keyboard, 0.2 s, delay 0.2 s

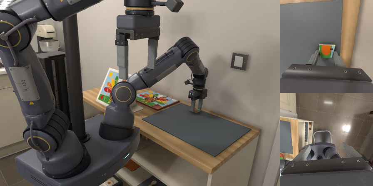R 0 133 528, 0 100 0, -55 0 -84, 110. L 348 557 1245, 0 100 0, 83 0 56, 49. Base. Camera 587, 1 35 94, 100 -2 0

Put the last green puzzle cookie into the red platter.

L> a21 r9 w5 x4
